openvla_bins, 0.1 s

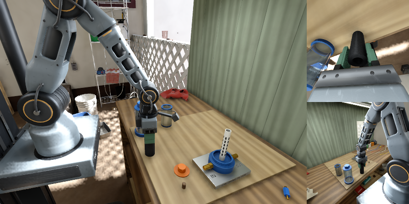R -16 137 635, 1 90 43, 9 43 -90, 40. Base. Camera 497, -1 -90 -43

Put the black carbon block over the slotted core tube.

129 122 125 128 128 128 87 128 128 128
